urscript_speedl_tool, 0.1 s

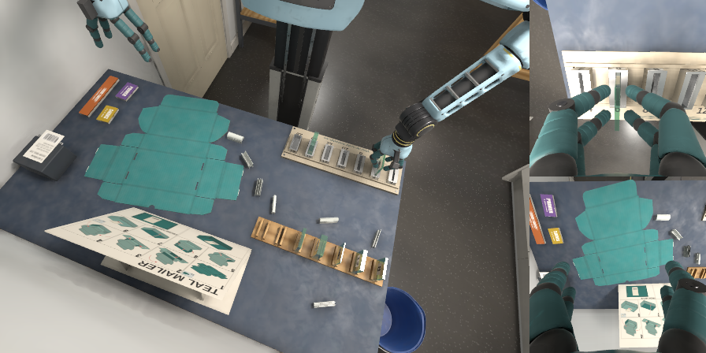R -323 420 550, 0 100 0, 94 0 -35, 112, tips 19 -66 131, 19 66 131, -19 66 131, -19 -66 131. L 409 747 418, 2 100 0, -94 2 35, 17, tips 19 17 130, 19 -16 131, -19 -17 131, -19 16 131. Base. Camera 830, 2 90 43, 100 -2 0

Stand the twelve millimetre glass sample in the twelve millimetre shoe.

speedl(in_tool([0.000, 0.000, 0.000, 0.00, 0.00, 0.00]), a=5) # right
rq_move(0) # right
set_thumb([0.000, 0.000, 0.000]) # right
set_index([0.000, 0.000, 0.000]) # right
set_middle([0.000, 0.000, 0.000]) # right
set_ring([0.000, 0.000, 0.000]) # right
speedl(in_tool([0.009, 0.001, -0.101, 0.00, 0.00, 0.00]), a=5) # left
rq_move(215) # left
set_thumb([0.000, 0.000, 0.000]) # left
set_index([0.000, 0.000, 0.000]) # left
set_middle([0.000, 0.000, 0.000]) # left
set_ring([0.000, 0.000, 0.000]) # left
set_base([0.000, 0.000, 0.00])
